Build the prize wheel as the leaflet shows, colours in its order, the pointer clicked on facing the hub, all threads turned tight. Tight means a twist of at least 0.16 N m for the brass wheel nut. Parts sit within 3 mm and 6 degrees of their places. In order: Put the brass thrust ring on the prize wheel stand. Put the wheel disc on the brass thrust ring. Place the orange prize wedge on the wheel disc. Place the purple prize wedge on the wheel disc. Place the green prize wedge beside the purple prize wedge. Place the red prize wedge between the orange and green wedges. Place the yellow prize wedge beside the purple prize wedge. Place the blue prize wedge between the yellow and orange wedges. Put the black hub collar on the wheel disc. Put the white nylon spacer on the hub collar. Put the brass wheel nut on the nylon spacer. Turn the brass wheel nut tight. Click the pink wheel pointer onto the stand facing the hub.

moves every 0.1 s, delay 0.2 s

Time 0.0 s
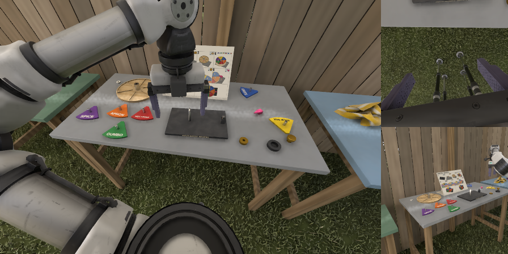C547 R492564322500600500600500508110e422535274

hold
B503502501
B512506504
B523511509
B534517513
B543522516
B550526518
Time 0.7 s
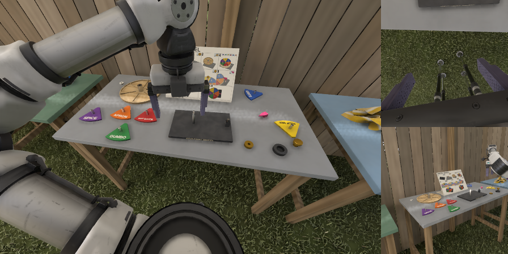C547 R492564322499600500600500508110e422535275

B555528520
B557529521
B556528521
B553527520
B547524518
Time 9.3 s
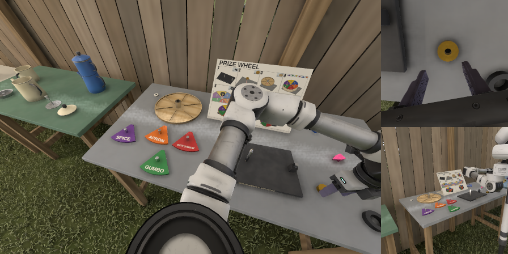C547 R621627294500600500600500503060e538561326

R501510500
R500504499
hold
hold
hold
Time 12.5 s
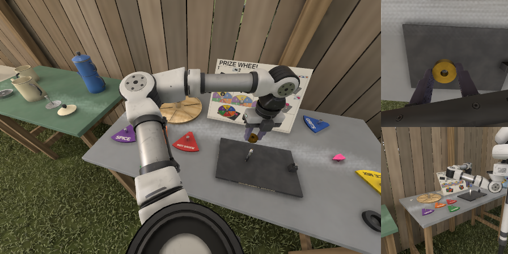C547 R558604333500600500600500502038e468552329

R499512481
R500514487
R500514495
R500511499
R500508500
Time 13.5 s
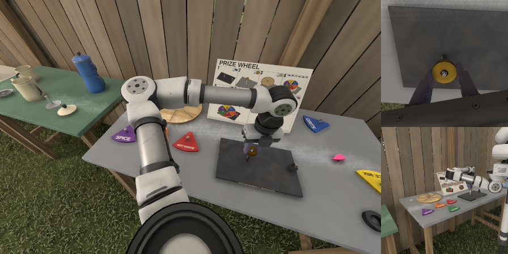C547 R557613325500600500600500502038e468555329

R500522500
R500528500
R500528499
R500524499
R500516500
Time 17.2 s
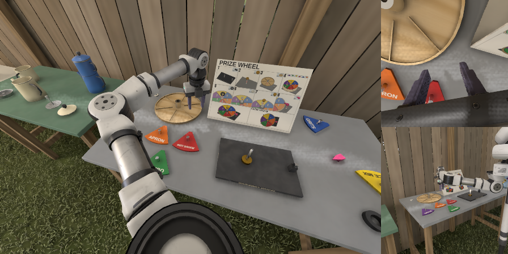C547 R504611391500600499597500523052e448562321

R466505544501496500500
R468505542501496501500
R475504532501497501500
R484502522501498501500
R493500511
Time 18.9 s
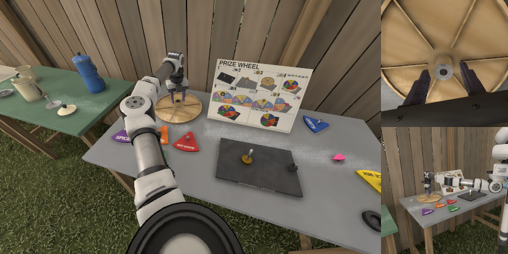C547 R481625416500600500595500532052e461570329

R500503500
hold
hold
hold
hold
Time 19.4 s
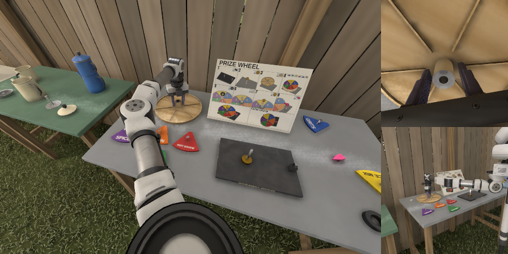C547 R481629416500600500595500532039e460572329

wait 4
R501500500
hold
hold
hold
R500491497
R500481492
R498471480
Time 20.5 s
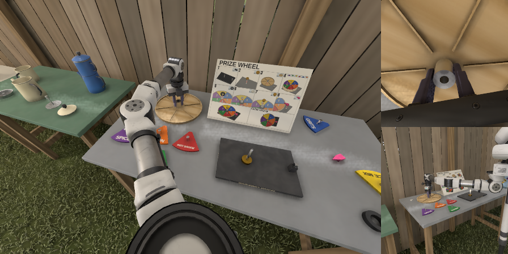C547 R482629416500600500595500532031e460572329

R496466466
R496469454500499499500
R498477446
R501484442499499499500
R504487441
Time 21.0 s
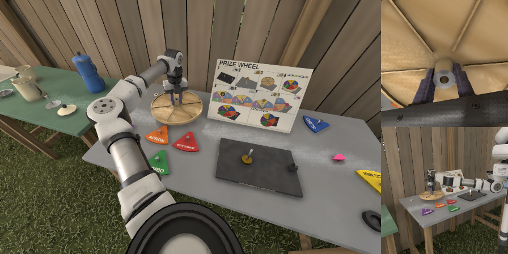C547 R480615399500600501595500533031e446564320

R509487442499499500500e471495468
R513487442500499500500
R518487444500499499500
R523487446499499499500
R529486449499499500500
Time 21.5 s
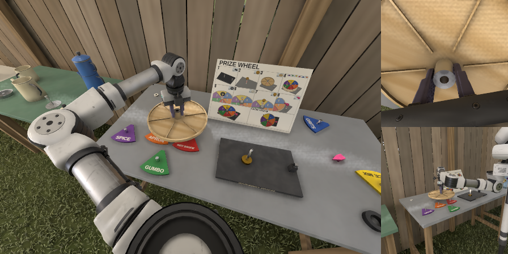C547 R485608368499600501594500534031e428560302

R534486452499499500500
R539487456499499499500
R543487461500499499500
R548487466500499500500
R552488471499499500500
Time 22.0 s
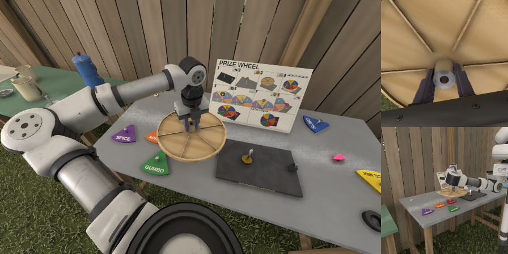C547 R502602343500600500593500536031e425555296

R555491476499499499500
R556494480500499499500
R558496483e545489534
R559497487500499500500e549500538
R558499491e552502535
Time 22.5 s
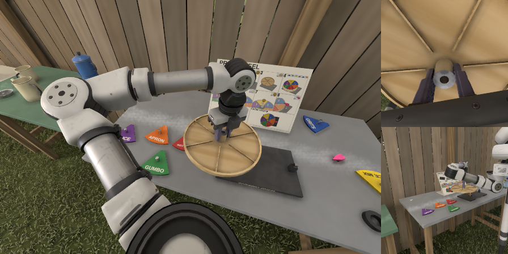C547 R530598329499600500592501538031e440546309

R553501493e549497526
R538503496500500499500
R522504498
R509504500
R502503500
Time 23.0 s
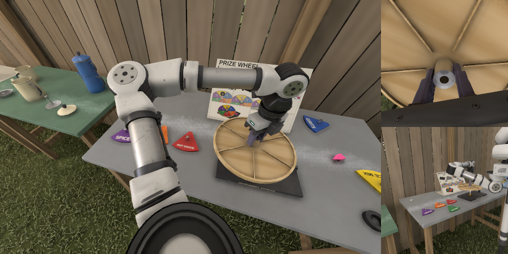C547 R556599325500600500592501539031e465544325

hold
hold
hold
R500503500500499500500
R500509499
R500513499
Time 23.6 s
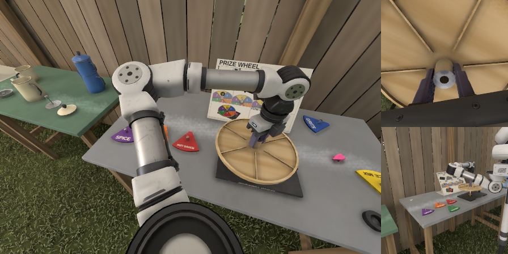C547 R557601325500600500592500539031e468545326

R500514500
R500511500
R500508500
hold
hold
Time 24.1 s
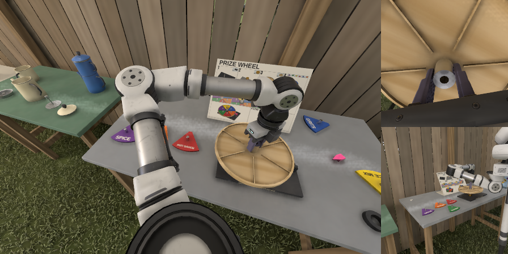C547 R557608325500600500592500540031e468548327

R500499500
hold
R500500500
R500507500
R500516499
R500525499
R500528499
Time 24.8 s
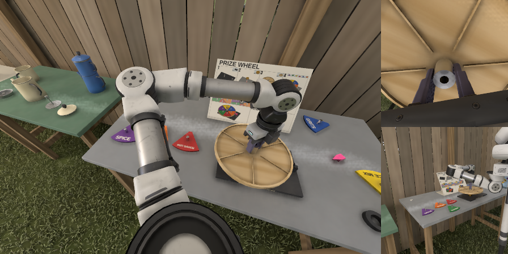C547 R557610325500600500592500540031e468549327

R500521500
R500512500
hold
R500500499
hold
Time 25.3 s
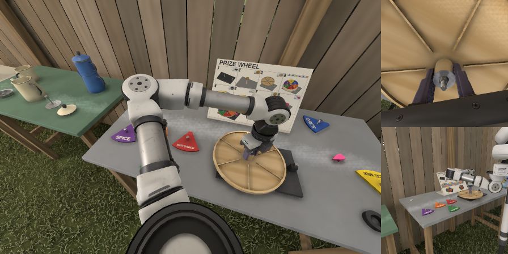C547 R557622325500600500592500540031e468554329

hold
R500500500500500500517
hold
hold
hold
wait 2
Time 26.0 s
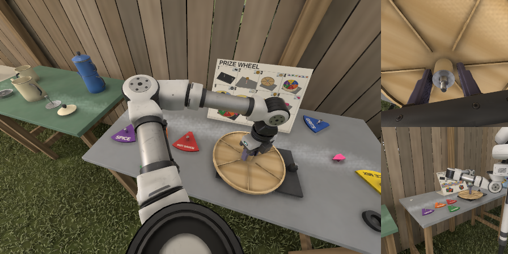C547 R557622325500600500592500540048e468554329

hold
hold
R500490500
R499478500
R497466502500499500500
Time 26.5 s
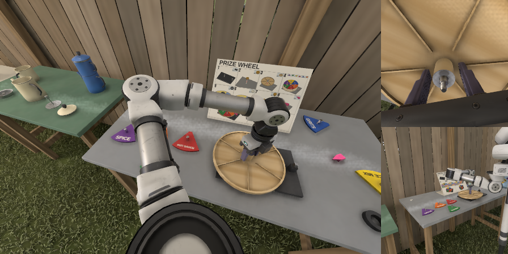C547 R557622325500600500592500540048e468554329

R493459504500498500486
R480467509500496500500
R465482514500494500500
R454496519500492500500
R449505522500491500500
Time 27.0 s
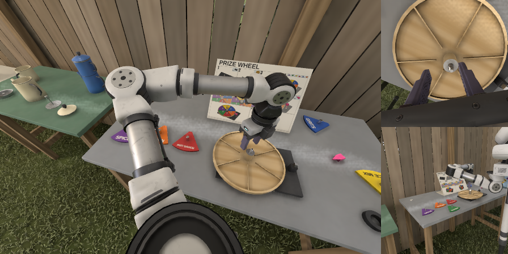C547 R551605328500600500590500544048e463547325

R447508523500490501500
R447508523500490501500
R447508522500490500500
R447508522500490500500
R447508522500490501500
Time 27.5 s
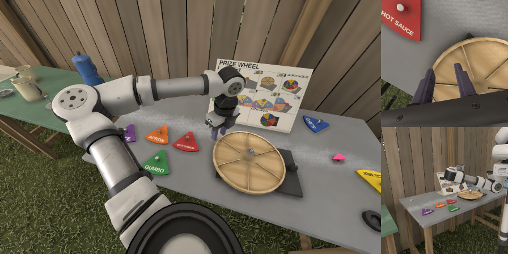C547 R523607339500600500581500559034e440551312

R447508523500491501500
R447508523500491501500
R447508522500490500500
R447508522501490500500
R447508522501490501500
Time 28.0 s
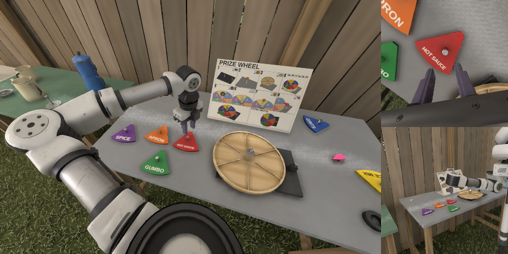C547 R494612352500600499568500573034e425556297

R448508522500491501500
R451508521500491501500
R461506517500493500500
R474503511501495500500
R488502505
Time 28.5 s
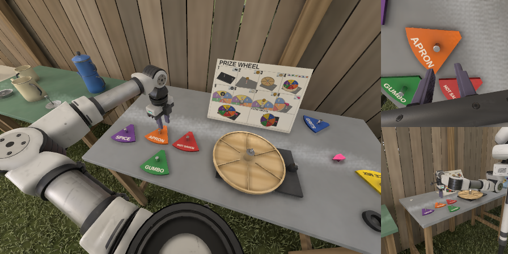C547 R467616363500600500554500584034e419560288

hold
R500500500
hold
R500501500
R500508499
R500517498
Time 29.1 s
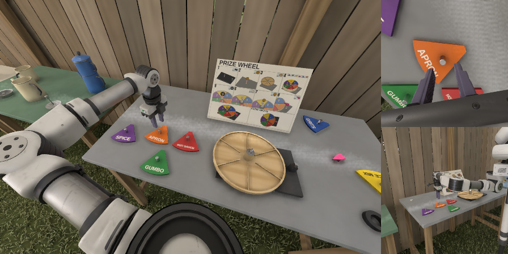C547 R462616365500600500552500585034e418561286

R499527498
R499532498
R500526499
R500515500500500500466
R500507500
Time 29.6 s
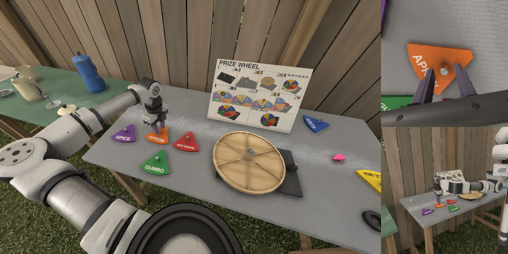C547 R462629364500600500552500585034e417566286

hold
R500501500
hold
hold
hold
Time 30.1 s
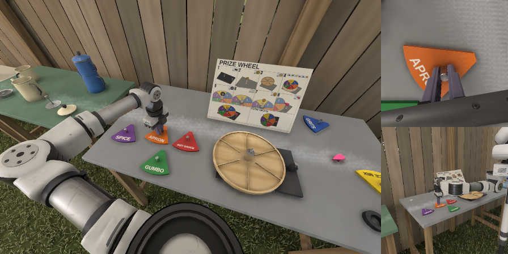C547 R462631364500600500552500585012e417568286

hold
R501492499
R504482498500498500500
R516474494500493500500
R529471490500488500500
R541474485499484500500
R548479481499480500500
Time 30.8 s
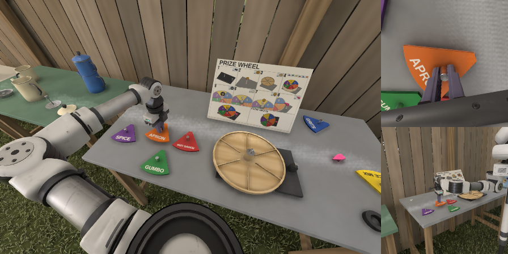C547 R467623362500600500546499589012e418563287

R552483480500478500500
R553485480500478500500
R553486480500478499500
R553486480500478499500
R553486480500477500500
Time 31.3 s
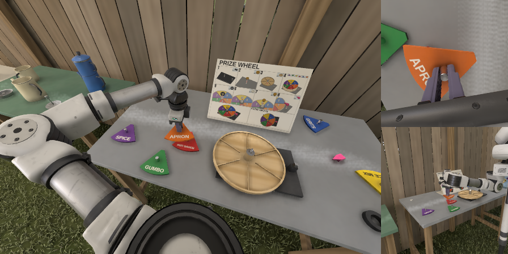C547 R490614353499600500513500599012e424554293

R554486480500477500500
R553486479499478499500e528495528
R553486479499478499500e529501530
R553487480500477500500e534502532
R553487480500477500500e539498530
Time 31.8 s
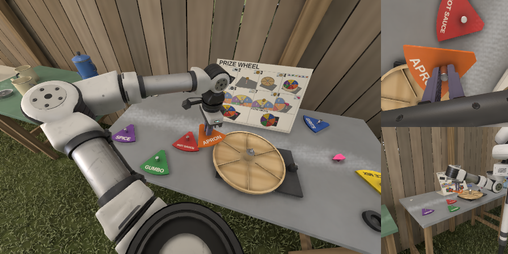C547 R519606342499600500472500596012e437546306

R553490480500477500500e542502530
R554493480500477500500e546496526
R554497480500477499500e549502525
R554500479500477499500e551503522
R551505480500478500500e551497516
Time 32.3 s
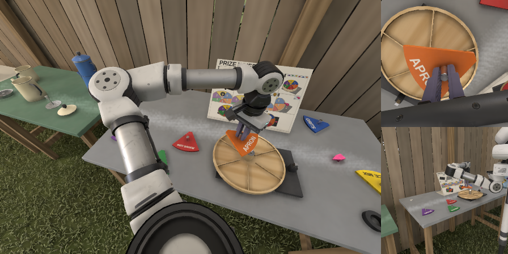C547 R551600330499600500432500573012e465545325

R547511482500480500500e548504514
R536524486500485499500e537520514
R523536491500490499500e525523511
R512535495500494500500e513517507
R505525497
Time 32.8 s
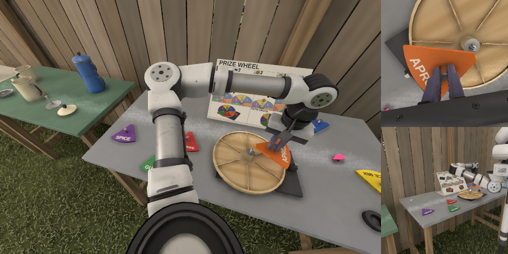C547 R574606322499600500412500547012e485549332

R502512499
hold
R500500500
hold
R499500500
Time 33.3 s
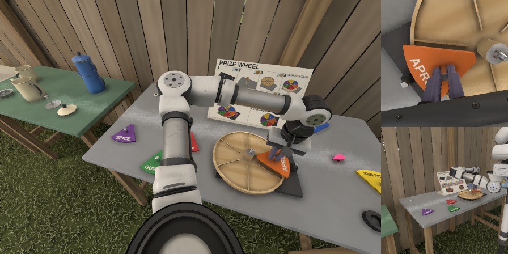C547 R578617320499600500409500542012e489554334

R497503502
R495506503501500499500
R494509503
R495510502
R497509501
R499507500
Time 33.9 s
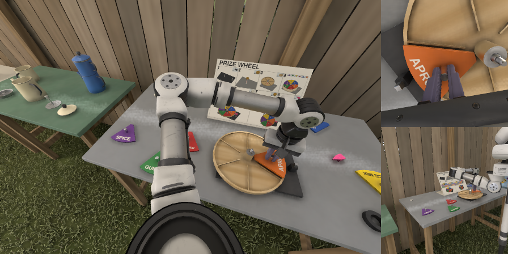C547 R575621321500600501409500542012e487556334

hold
hold
hold
R500500500500500500519
hold
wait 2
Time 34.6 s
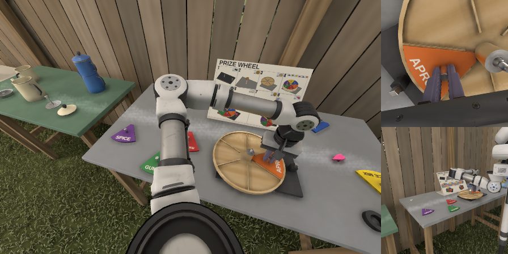C547 R575623321500600501409500542012e486556334

hold
hold
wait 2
R500490500
R499478501500500500503
R491466503500501500500
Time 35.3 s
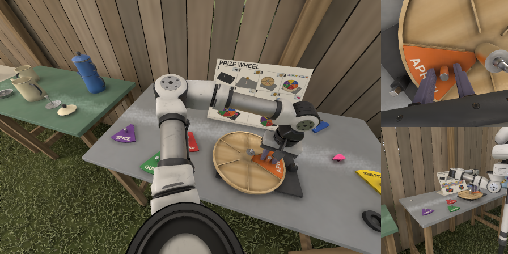C547 R575622321500600501409500542031e486556334

R481460506500503500500
R467467510500507500500
R455479514500509500500e454501488
R447491516499510501500
R444498516499511501500
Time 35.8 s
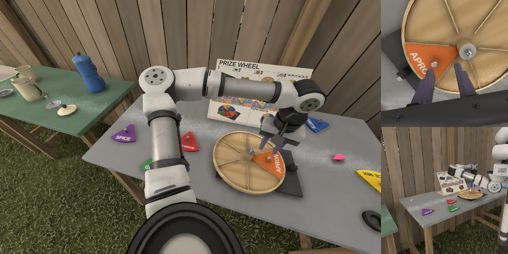C547 R567606324501600501412500547034e477549331

R444503516500511500500
R444505517500511500500
R443505517500511501500
R443506516500511501500e457519470
R444506516500510500500e460521468
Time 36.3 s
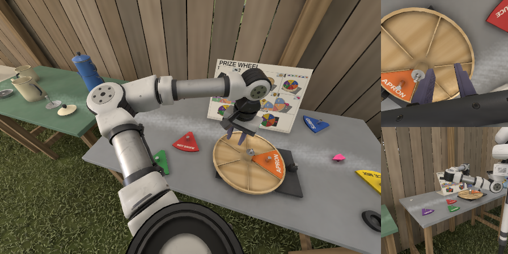C547 R537605333501600500423500564034e448556319

R444506517500510500500
R444506517500511501500e467508464
R443506517500511501500e472496462
R443505517500511501500e475497463
R443505517501511501500
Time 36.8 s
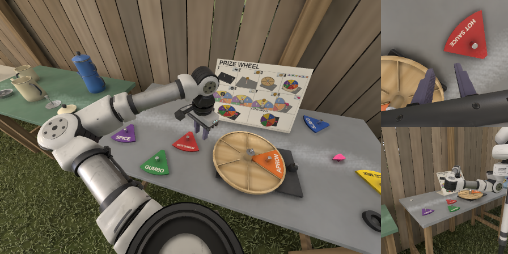C547 R506608341501600500437500578034e427565301

R444506517501511500500
R444507516500511500500
R444506517500511501500
R444506517500511501500
R444506517500511501500
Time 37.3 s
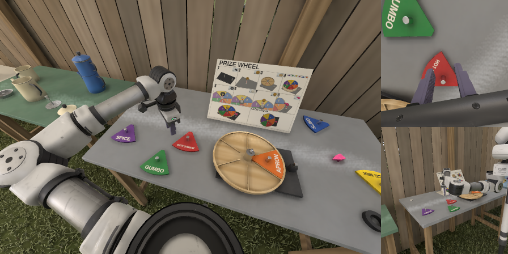C547 R475611350501600500454500589034e416568284

R443506517500511500500
R443506516500511500500
R444506516501511501500
R445505517501511501500
R447505516500511501500e501505503
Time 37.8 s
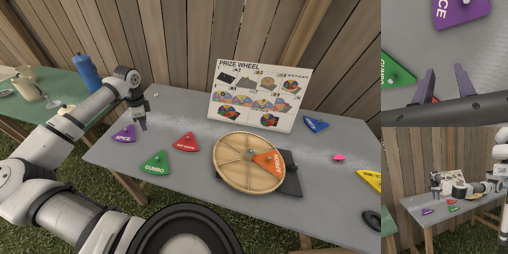C547 R444614359501600500473501596034e413571276

R459504513500508501500
R473503509500505501500
R487501505501503501500
hold
hold
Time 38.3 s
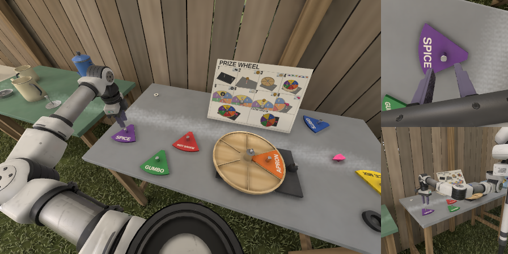C547 R420617366501600500489500599034e413572278

R501500500500500500500
R501501500
R501508499
R501518498
R501527498
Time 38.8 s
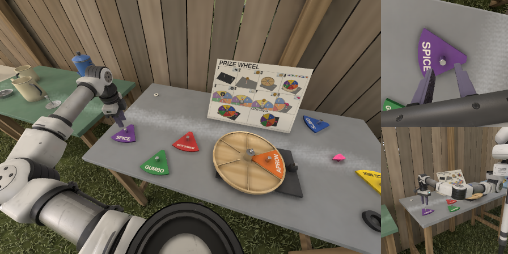C547 R419617366500600501490500600034e413572278

R501531499
R501525499
R500515499500500500465
R500508500
hold
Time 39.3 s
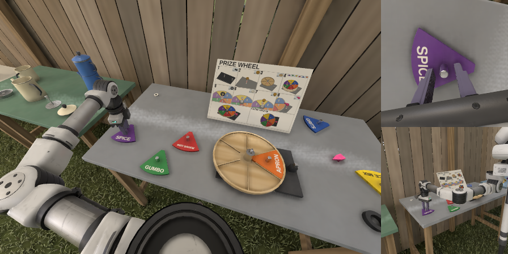C547 R420630366500600500490500600034e413579276

hold
hold
hold
hold
hold
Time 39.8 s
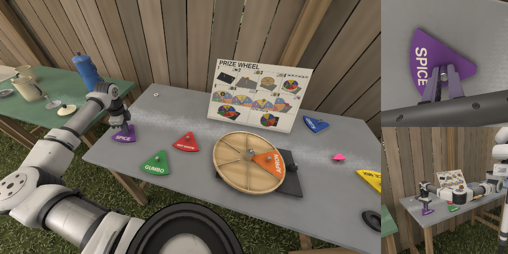C547 R420632366500600500490500600012e413580276

hold
R502493499500501500500
R507486497500503500500
R520482494500508500500
R534483490500514500500
R545486486500518500500
R552490485499520500500
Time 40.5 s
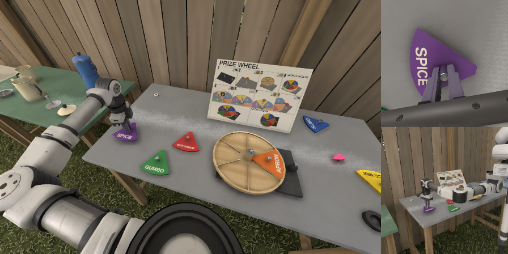C547 R426626364500600501499499600012e412577276

R554492484499522500500e501501504
R554492484500522499500
R554492484500522499500
R554492484499521500500
R554493484499521500500
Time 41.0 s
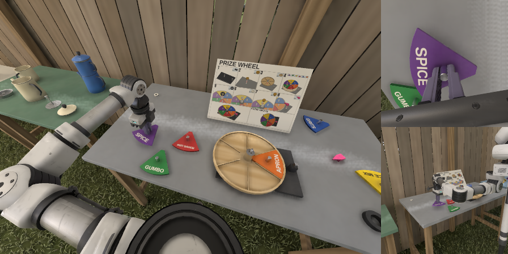C547 R454621356500600501537499593012e412576276

R554493484500522499500
R554493483500522499500
R554494483500521499500
R554495484500521500500
R554496484499522500500
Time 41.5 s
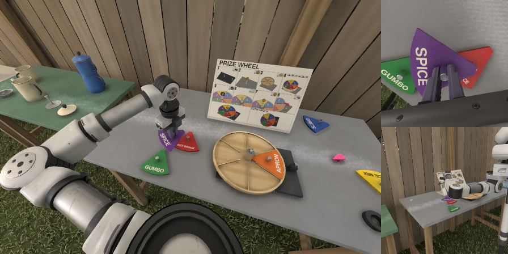C547 R486617346500600501574500568012e418573289

R554497484499522500500e523501536
R554498484500522499500e527500536
R554499483500522499500e530499536
R554499483500521500500
R552501484500520500500
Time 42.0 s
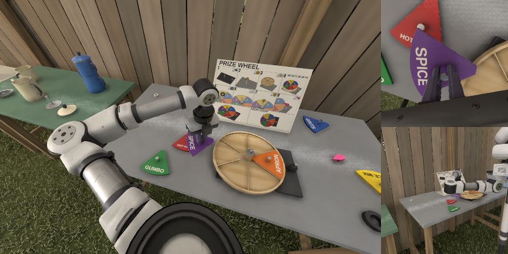C547 R512616338500600500593500536012e428572304

R547503486500519500500
R533504490500514499500
R519505495500507499500
R508503498500503499500
R502501499
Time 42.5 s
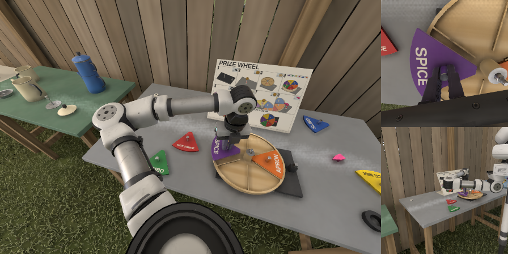C547 R536617331500600500600500505012e446570321

hold
hold
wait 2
R502503499500500501500
R505507497
R505510497
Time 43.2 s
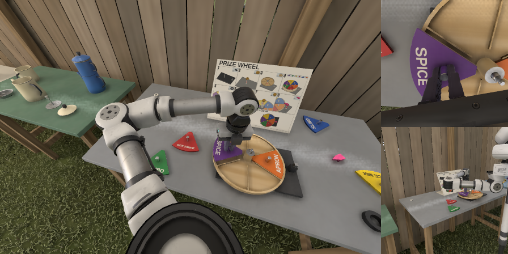C547 R537617331501600500600499503012e448571322

R504511498
R502509499
R501506499
R500503500
hold
